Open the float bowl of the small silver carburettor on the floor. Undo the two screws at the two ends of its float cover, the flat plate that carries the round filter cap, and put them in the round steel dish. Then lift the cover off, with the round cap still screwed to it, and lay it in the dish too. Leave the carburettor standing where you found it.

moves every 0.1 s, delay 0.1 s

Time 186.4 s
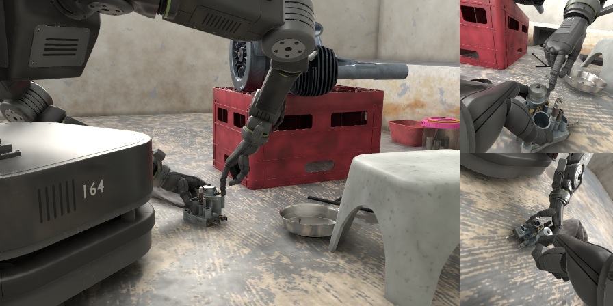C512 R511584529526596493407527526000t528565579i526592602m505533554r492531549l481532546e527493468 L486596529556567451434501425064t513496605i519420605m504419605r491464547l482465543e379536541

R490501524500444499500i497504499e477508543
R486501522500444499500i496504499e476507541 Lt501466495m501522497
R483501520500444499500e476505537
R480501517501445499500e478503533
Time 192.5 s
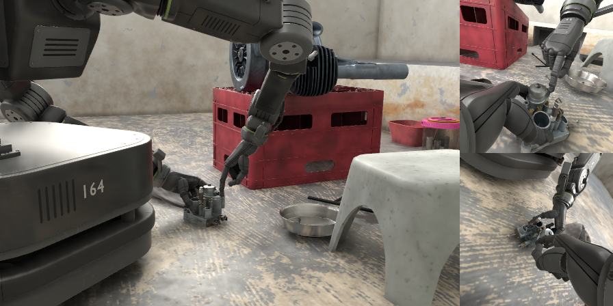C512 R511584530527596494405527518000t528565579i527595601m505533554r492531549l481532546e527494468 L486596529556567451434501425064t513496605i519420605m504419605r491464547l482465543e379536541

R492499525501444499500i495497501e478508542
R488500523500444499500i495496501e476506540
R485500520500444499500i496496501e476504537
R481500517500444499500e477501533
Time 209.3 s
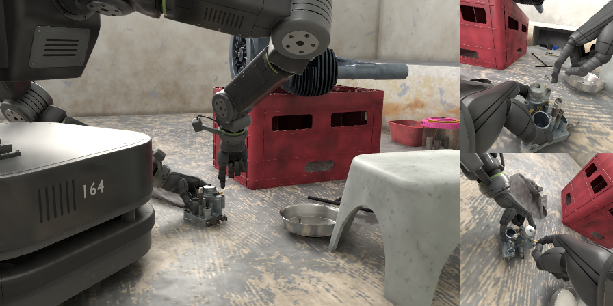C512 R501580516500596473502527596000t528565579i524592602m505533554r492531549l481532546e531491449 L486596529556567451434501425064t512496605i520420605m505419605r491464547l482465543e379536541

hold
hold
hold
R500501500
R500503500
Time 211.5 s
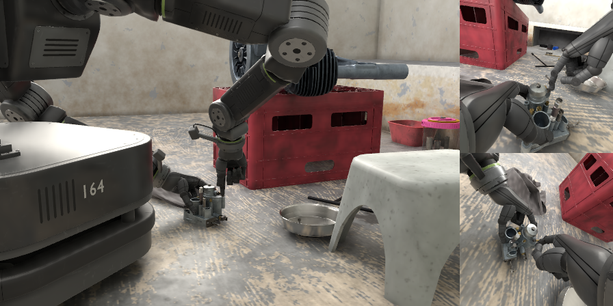C512 R500584516498596473507527596000t528565579i524591602m505533554r492531549l481532546e530494450 L486596529556567451434501425064t513496605i520420605m505419605r491464547l482465543e379537541

Ri500503499
hold
Lt501467495
hold
R500501500
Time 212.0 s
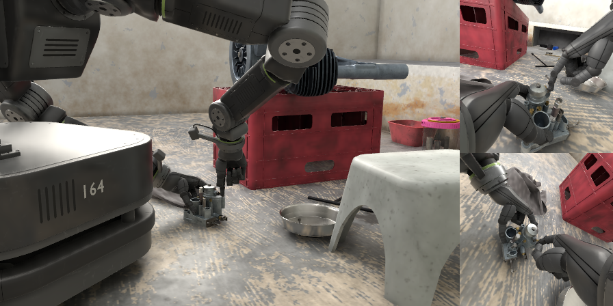C512 R500584516498596473507527596000t528565579i524592602m505533554r492531549l481532546e530494450 L486596529556567451434501425064t513496605i520420605m505419605r491464547l482465543e379537541

hold
Ri500503499
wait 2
R503501500499492500500e501495505
R507501502499482499500
R513501504499467499500
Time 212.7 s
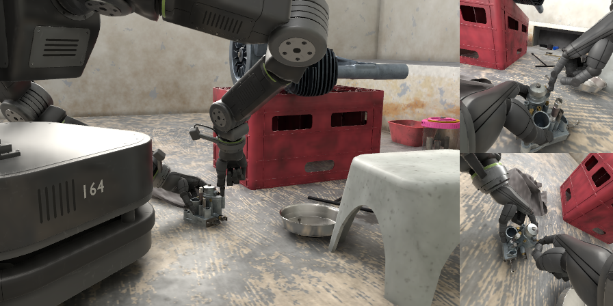C512 R500584516499596473503527596000t528565579i524592602m505533554r492531549l481532546e530494450 L486596529556567451434501425064t513496605i520420605m505419605r491464547l482465543e379537541

R517501508499456499500
R519501512499449500500
R519501515499447500500
R517501518499447499500i501504498
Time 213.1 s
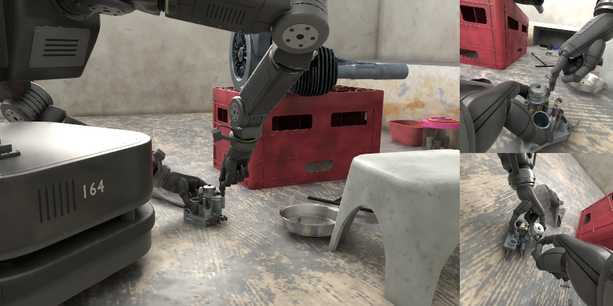C512 R506584519512596476456527586000t528565579i524591602m505533554r492531549l481532546e531489455 L486596529556567451434501425064t513496605i520420605m505419605r491464547l482465543e379537541

R513501521500446499500
R509501523500446499500
R505501524500446500500e487513536
R501501524499446499500i499505499
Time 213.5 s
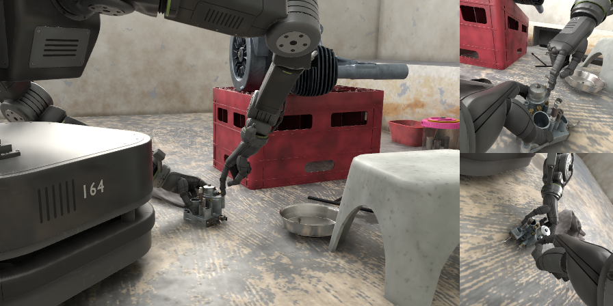C512 R511584526524596488414527544000t528565579i526591602m505533554r492531549l481532546e529490464 L486596529556567451434501425064t512496604i520420605m505419605r491464547l482465543e379537541

R497501524500446499500i498505499
R493501523500446499500
R490501522500446499500e478508540
R487501521500446498500e477505539
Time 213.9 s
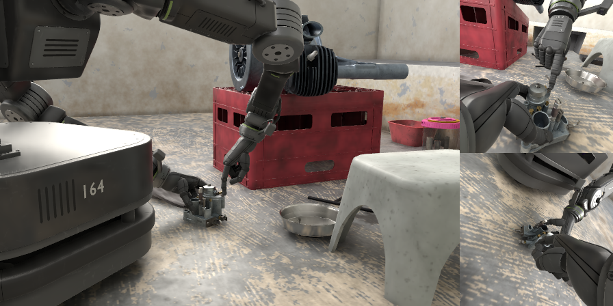C512 R510584534526596505405527484000t528565579i525591603m505533554r492531549l481532546e524494476 L486596529556567451434501425064t512496604i520420605m505419605r491464547l482465543e379537541

R483501519500446498500i498506498e476503538
R481501516500447499500i498506497e478502531
R480501513501449499500i497506497e481501526
R484501508501464499500
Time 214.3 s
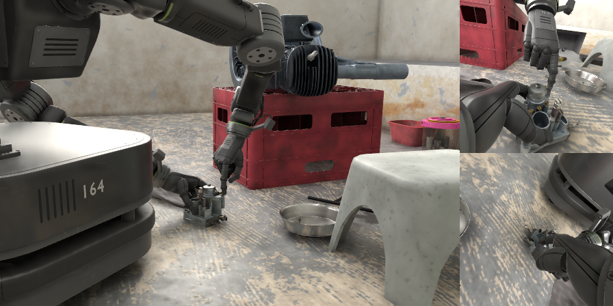C512 R505584541519596519433527431000t528565579i525591603m505533554r492531549l481532546e516496488 L486596529556567451434501425064t512496604i520420605m505419605r491464547l482465543e379537541

Ri497506497
R496501501
R499501500500499500500i498505498
R499501500i498506498
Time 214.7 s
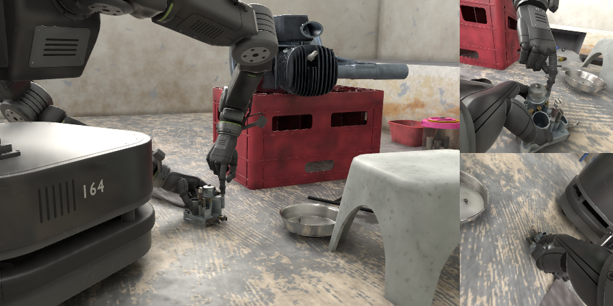C512 R502584543514596524451528417000t528565579i524593601m505533554r492531549l481532546e513495493 L486596529556567451434501425064t512496604i520420605m505419605r491464547l482465543e379537541

hold
Ri498504499
R499500499501501500500
R502496498501508500500
R506491496501518500500i499504499
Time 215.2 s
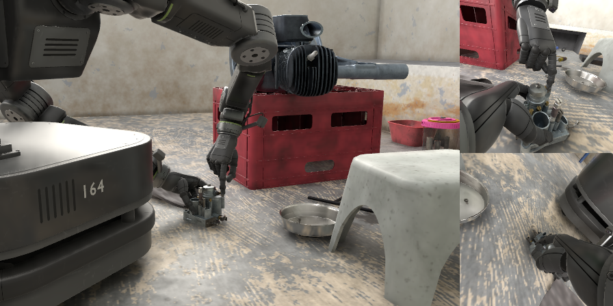C512 R502584543514596523451527417000t528565579i524593602m505533554r492531549l481532546e513496493 L486596529556567451434501425064t512496604i520420605m505419605r491464547l482465543e379536541

R514490491501539500500
R520492485501557500500i500499500e523494469
R521496478500570500500i501496501e527493459
R518498473500575500500e528491453
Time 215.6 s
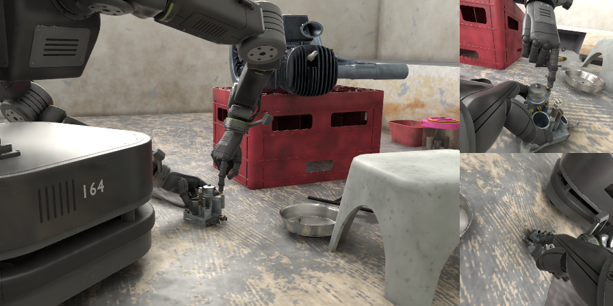C512 R506581540522596517425528440000t528565579i523596601m505533554r492531549l481532546e518494487 L486596529556567451434501425064t512496604i520420605m505419605r491464547l482465543e379536541

R512499469500576500500i501498501e527489447
R506499467501576500500e524486446
R498499467501574501500e519483451 Lt503466495
R491499469501572501500e514483459
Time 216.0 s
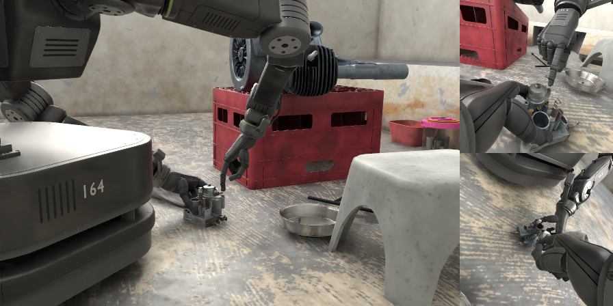C512 R511581530529596494407529520000t528565579i524593602m505533554r492531549l481532546e527490470 L486596529556567451434501425064t512496604i520420605m505419605r491464547l482465543e379536541

R484499473501568502500e509495461
R479499478501566502500e505512456
R475499482501566501500e499530456
R473499487501570500500e495534467
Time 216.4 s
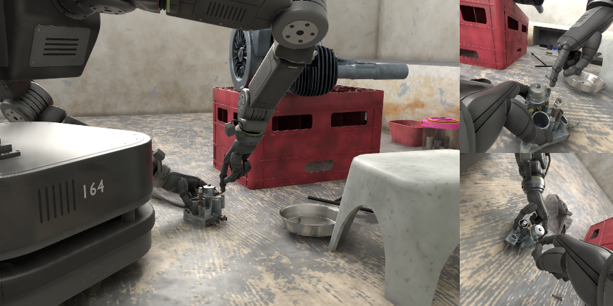C512 R507581519515596476451528582000t528565579i524592602m505533554r492531549l481532546e531488456 L486596529556567451434501425064t512496604i520420605m505419605r491464547l482465543e379536541

R472499493501574499500
R469501500501577499500
R472502504502566499500e489529518
R482504504501542499500e492519518
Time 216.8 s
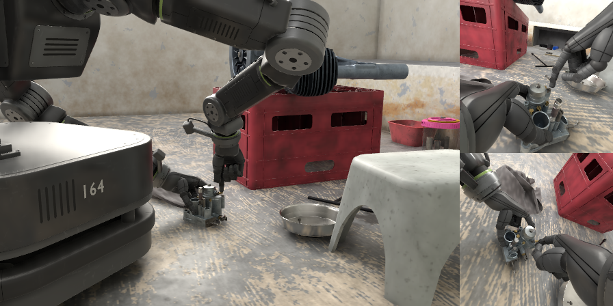C512 R496581516492596472528529592000t528565579i524592602m505533554r492531549l481532546e529499448 L486596529556567451434501425064t512496604i520420605m505419605r491464547l482465543e379536541

R492505502501519499500
R498506500
R499505500
R500503501 Lt504466495
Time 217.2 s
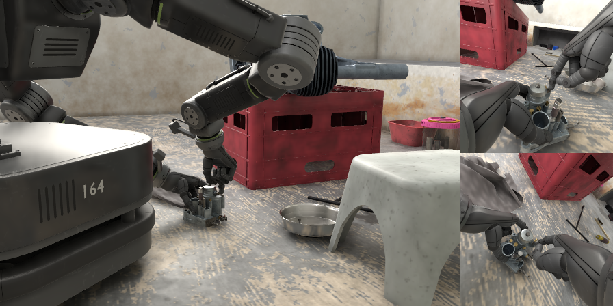C512 R492583517483596479560527575000t528565579i524592602m505533554r492531549l481532546e527504452 L486596529556567451434501425064t512496604i520420605m505419605r491464547l482465543e379536541

R500501502i500501499
R501501502i501501499
Ri501501499
hold
